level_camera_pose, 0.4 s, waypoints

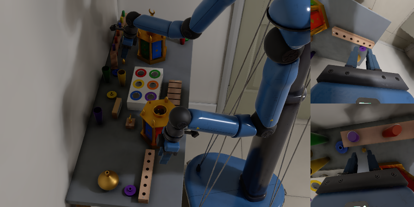R -164 1328 1591, -25 97 2, 6 -1 100, 31. L 27 1217 856, -24 97 -4, 10 -2 -99, 27. Base. Camera 1404, 0 73 68, 100 0 0
R459832648475597502506499600031 L507804464476597496510498401027 B500500500

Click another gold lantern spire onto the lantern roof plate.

R457845649475597502510500600031
